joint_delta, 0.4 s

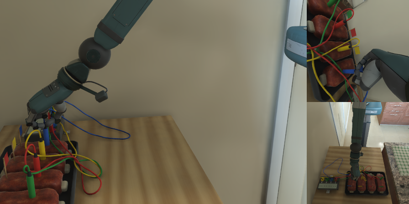R joints 3 67 75 -7 -39, 773 -44 100, 22 -39 -89, 89 46 2, 0, tips 17 37 106, 19 53 108, 6 43 66. Torso joints 811. Base. Camera 583 795 444, -10 -94 -32, -99 11 0

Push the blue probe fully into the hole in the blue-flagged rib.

R501518485506499500t505525483i506477481m500501497 T499 B500500500
